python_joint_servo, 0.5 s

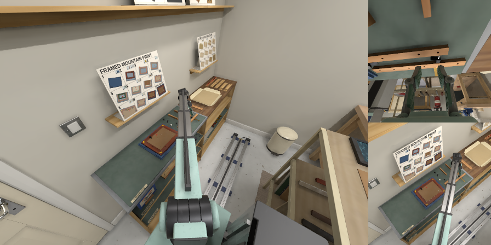R joints 55 86 233 233 -19 -102 -51, 488 -746 59, -42 4 -91, -10 -100 0, 38. Torso joints 664. Base. Head -56 42. Camera 1 100 841, 41 -62 -67, -83 -55 0
arm.servo_j([0.956, 1.497, 0.233, 0.233, -0.327, -1.779, -0.882])
arm.gripper.move(0.038)
torso.move(0.664)
base.move(0.000, 0.000, 0.000)
head.move(-0.985, 0.734)

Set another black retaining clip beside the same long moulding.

arm.servo_j([0.955, 1.482, 0.249, 0.249, -0.382, -1.841, -0.839])
